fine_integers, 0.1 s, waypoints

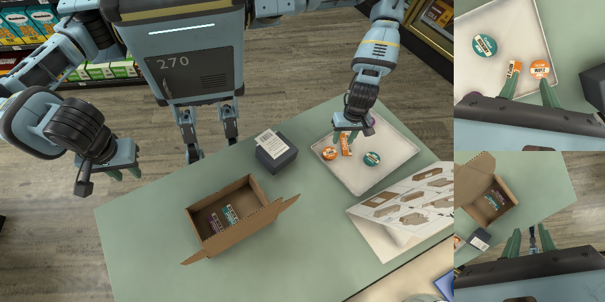R 442 -169 1159, 0 1 -100, 0 -100 -1, 35. L 284 495 876, 17 -1 -99, -13 -99 -1, 44. Base. Camera 709 73 1703, -47 0 -88, 12 99 -7
44163,-16879,115865,-31334,1,19,3534,28444,49539,87589,31199,-1979,2709,4431,0,0,0

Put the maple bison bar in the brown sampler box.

44193,-16890,115936,-31313,18,-55,3534,26691,53375,87344,31098,-2712,2719,4379,12,42,-4
